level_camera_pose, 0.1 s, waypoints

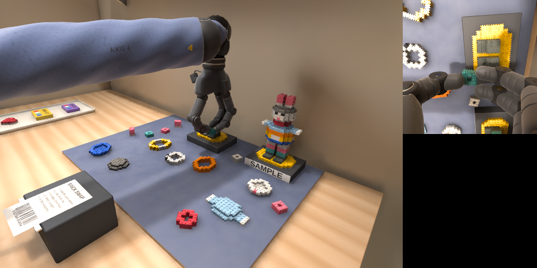R 34 282 619, 0 100 -2, 76 1 65, 15, tips 0 -20 159, 15 18 160, -15 18 160. Base. Camera 356, 1 43 90, 100 -2 0
R508570405500600498576501565015t500500500i500500500m500500500 B500500500

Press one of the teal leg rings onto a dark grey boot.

R507571420500600499567501574000t500508496i500494497m500494497
